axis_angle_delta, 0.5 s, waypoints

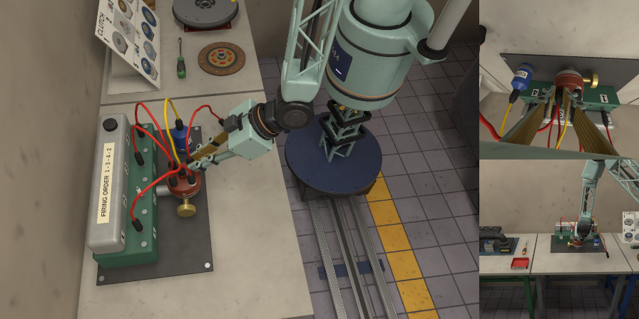R 733 269 137, 67 -25 -70, 34 94 -1, 20. Base. Camera 809 826 991, -19 -51 -84, -94 34 0

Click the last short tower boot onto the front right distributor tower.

position: 0.0 -0.1 -2.2; rotation: 0.14 0.99 0.05 0.5; gripper: 0.0
base: 0.0 0.0 0.0
